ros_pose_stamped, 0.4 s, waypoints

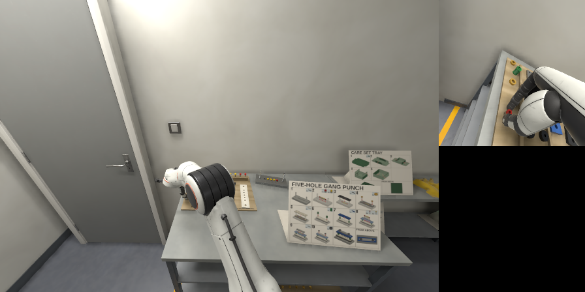R 756 142 32, 0 0 -100, 85 -53 0, 0, tips 22 51 177, 23 82 178, 9 62 97, -14 57 86, -30 57 78. Base. Camera 30 132 756, 85 -24 -46, -27 -96 0
pose: {position: {x: 0.7562, y: 0.1423, z: 0.0316}, orientation: {x: 0.873, y: 0.487, z: 0.002, w: 0.001}}
gripper: {position: 0.0000}
thumb: {thumb_x: 0.0215, thumb_y: 0.0514, thumb_z: 0.1768}
index: {index_x: 0.0228, index_y: 0.0820, index_z: 0.1779}
middle: {middle_x: 0.0091, middle_y: 0.0619, middle_z: 0.0971}
ring: {ring_x: -0.0136, ring_y: 0.0570, ring_z: 0.0864}
little: {little_x: -0.0297, little_y: 0.0570, little_z: 0.0777}
base: {forward: 0.0000, left: 0.0000, turn_left: 0.000}

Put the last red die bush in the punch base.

pose: {position: {x: 0.7565, y: 0.1425, z: 0.0435}, orientation: {x: 0.873, y: 0.487, z: -0.004, w: 0.001}}
thumb: {thumb_x: 0.0224, thumb_y: 0.0588, thumb_z: 0.1744}
index: {index_x: 0.0235, index_y: 0.0767, index_z: 0.1762}
middle: {middle_x: 0.0091, middle_y: 0.0625, middle_z: 0.0928}
ring: {ring_x: -0.0141, ring_y: 0.0583, ring_z: 0.0826}
little: {little_x: -0.0299, little_y: 0.0584, little_z: 0.0746}
base: {forward: 0.0007, left: -0.0005, turn_left: 0.000}
